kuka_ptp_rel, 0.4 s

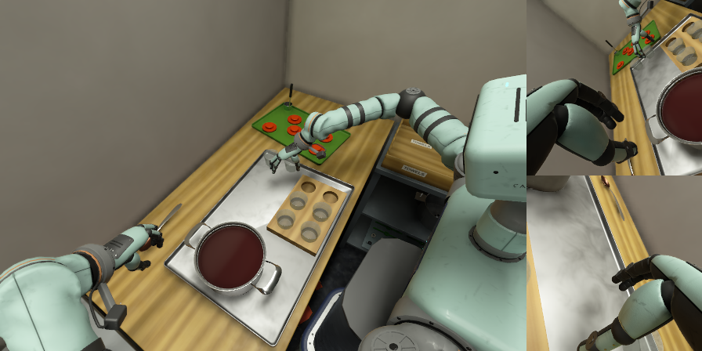R joints 79 63 -72 102 91 -53 30, 558 -140 101, -1 0 -100, 71 70 -1, 76, tips 13 -5 105, 18 84 106, 3 83 106. L joints 59 83 -21 83 153 -99 -19, 521 357 308, 11 -15 -98, -37 91 -18, 27, tips 12 -19 105, 17 -58 105, 4 -59 105. Torso joints 199. Base. Camera 218 365 772, 43 -49 -76, -76 -65 -2

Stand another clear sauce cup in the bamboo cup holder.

R: PTP_REL {A1 0.25, A2 -6.26, A3 3.20, A4 -23.00, A5 13.88, A6 -1.67, A7 -20.92}
R: GRIP(75.6)
L: GRIP(26.2)
